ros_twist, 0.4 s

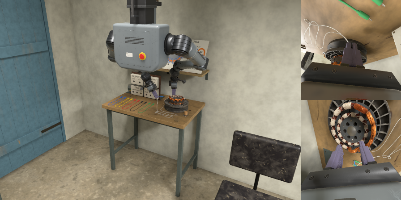R 544 15 160, 31 11 -94, -88 -35 -33, 44. L 511 174 94, 14 -47 -87, 95 31 -1, 3. Base. Camera -1243 -782 869, 80 47 -37, 50 -86 0

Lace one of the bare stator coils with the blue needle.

right_twist: {linear: {x: 0.014, y: 0.007, z: -0.046}, angular: {x: -0.01, y: -0.01, z: 0.01}}
right_gripper: {position: 0.044}
left_twist: {linear: {x: 0.021, y: -0.050, z: -0.014}, angular: {x: 0.00, y: 0.00, z: 0.00}}
left_gripper: {position: 0.000}
cmd_vel: {linear: {x: 0.000, y: 0.000}, angular: {z: 0.000}}
